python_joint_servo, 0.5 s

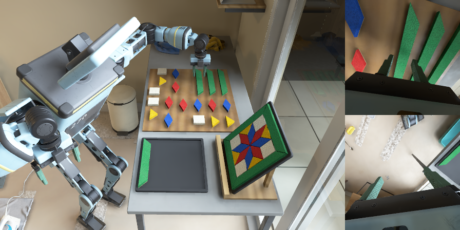R joints 149 72 -77 129 -58 112 -103, 332 -317 251, 0 0 -100, 20 98 0, 110. L joints 107 100 -76 91 93 -89 -68, 350 661 64, 0 0 -100, 86 51 0, 49. Torso joints 329. Base. Camera 927 -615 988, -38 64 -67, 86 51 0
right.servo_j([2.597, 1.253, -1.349, 2.256, -1.004, 1.962, -1.805])
right.gripper.move(0.110)
left.servo_j([1.864, 1.748, -1.321, 1.591, 1.619, -1.549, -1.193])
left.gripper.move(0.049)
torso.move(0.329)
base.move(0.000, 0.000, 0.000)

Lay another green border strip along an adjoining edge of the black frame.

left.servo_j([1.829, 1.728, -1.358, 1.586, 1.617, -1.477, -1.180])
